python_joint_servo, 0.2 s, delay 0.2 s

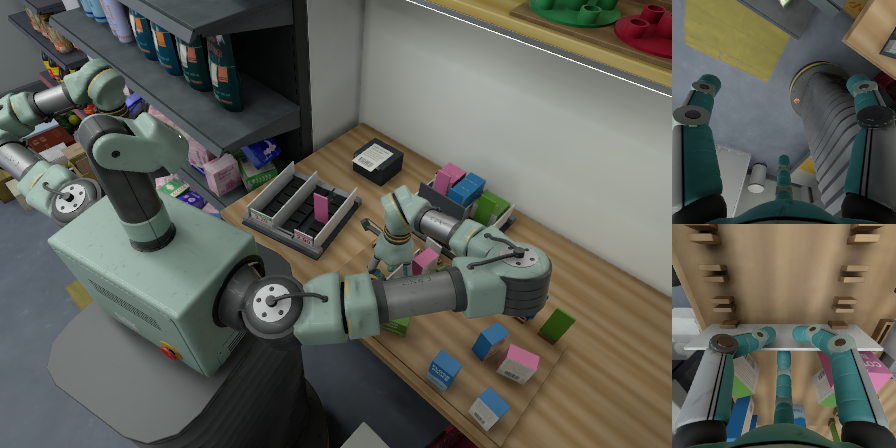R joints 105 58 -118 128 -118 87 -92, 381 -277 67, 0 0 -100, 71 -70 0, 24, tips 0 -19 146, 18 10 147, -18 10 147. L joints 110 89 -87 136 -122 134 -48, 272 400 205, 0 0 -100, 68 -74 0, 142, tips 0 82 147, 71 -41 147, -71 -41 147. Torso joints 381. Base. Camera -200 -450 929, 57 32 -75, 50 -87 1
right.servo_j([1.831, 1.016, -2.060, 2.229, -2.066, 1.515, -1.614])
right.gripper.move(0.024)
right.move_thumb(0.000, -0.019, 0.146)
right.move_index(0.018, 0.010, 0.147)
right.move_middle(-0.018, 0.010, 0.147)
left.servo_j([1.926, 1.555, -1.521, 2.370, -2.136, 2.333, -0.835])
left.gripper.move(0.142)
left.move_thumb(0.000, 0.082, 0.147)
left.move_index(0.071, -0.041, 0.147)
left.move_middle(-0.071, -0.041, 0.147)
torso.move(0.381)
base.move(0.000, 0.000, 0.000)

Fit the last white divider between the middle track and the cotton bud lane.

right.servo_j([1.830, 1.014, -2.060, 2.229, -2.066, 1.515, -1.612])
right.gripper.move(0.009)
right.move_thumb(0.000, -0.013, 0.147)
right.move_index(0.010, 0.006, 0.147)
right.move_middle(-0.010, 0.005, 0.147)
